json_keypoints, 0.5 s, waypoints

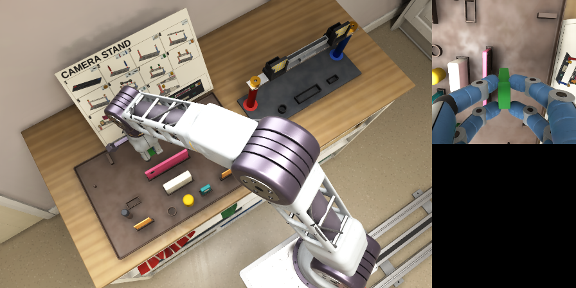R 801 258 155, 0 1 -100, 100 7 0, 10, tips 19 -12 146, 18 13 146, -18 13 146, -18 -12 146. Camera 418 272 1097, 29 -19 -94, -54 -84 0
{"arm": {"points": [801.3, 255.8, 274.7, 786.4, 256.6, 154.7, 816.2, 258.6, 154.8], "thumb": [18.8, -12.5, 145.7], "index": [18.4, 13.4, 145.8], "middle": [-18.4, 12.6, 145.5], "ring": [-18.4, -11.9, 145.8]}}

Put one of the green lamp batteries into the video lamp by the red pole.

{"arm": {"points": [805.2, 110.2, 341.3, 795.5, 110.1, 221.3, 815.4, 111.0, 221.3], "thumb": [18.7, -2.9, 141.4], "index": [18.4, -1.6, 139.8], "middle": [-18.4, -1.2, 139.7], "ring": [-18.4, 2.7, 139.9]}}
